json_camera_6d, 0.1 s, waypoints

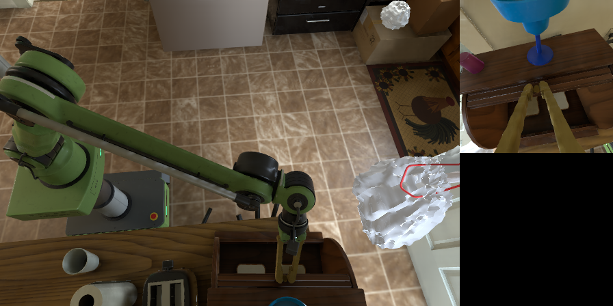R 146 322 701, -2 92 40, -100 -1 -1, 14. Camera 1035, 1 -42 -91
{"arm": {"position": [0.146, 0.322, 0.701], "rotation": [0.007, 0.395, -0.919, -1.000, -0.015, -0.014], "gripper": 0.014}}

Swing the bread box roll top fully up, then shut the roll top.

{"arm": {"position": [0.148, 0.314, 0.714], "rotation": [0.007, 0.408, -0.913, -1.000, -0.009, -0.012], "gripper": 0.009}}
